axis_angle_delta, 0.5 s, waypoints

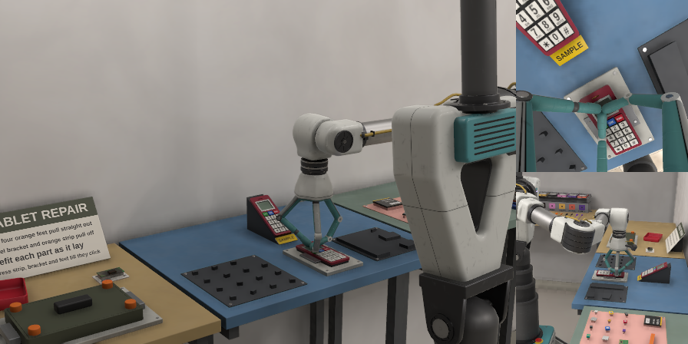R 484 -97 -9, 1 1 -100, -90 -44 -1, 2, tips 0 -8 162, 6 4 162, -6 4 162. Base. Camera -651 942 608, 76 -59 -26, -62 -79 -1

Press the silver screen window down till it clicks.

position: -1.0 -0.2 3.7; rotation: -0.02 0.11 0.99 6.8; gripper: 4.0; thumb: 0.0 -2.1 0.6; index: 1.9 1.1 0.6; middle: -1.9 1.1 0.6
base: 0.0 0.0 0.0
